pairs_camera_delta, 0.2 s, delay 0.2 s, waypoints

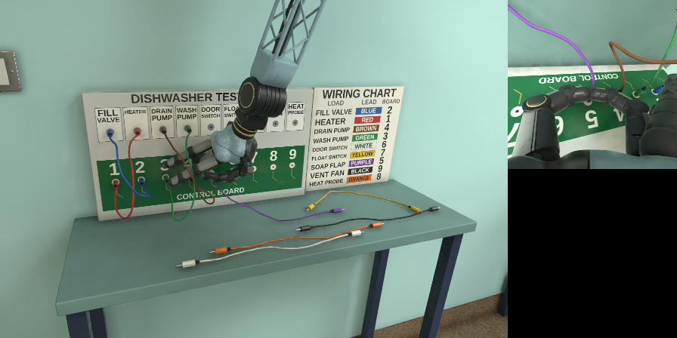R -106 28 939, -45 67 60, -84 -9 -53, 0, tips 0 -14 156, 30 122 159, 0 4 157, -30 123 158. Camera 450, 3 -94 -34

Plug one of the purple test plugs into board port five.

position x=-3 y=-6 z=+14 rotation rx=-0.1 ry=-0.1 rz=+0.1 thumb thumb_x=+0 thumb_y=+14 thumb_z=-7 index index_x=+0 index_y=-13 index_z=+10 middle middle_x=+0 middle_y=-18 middle_z=-11 ring ring_x=+0 ring_y=-13 ring_z=+10
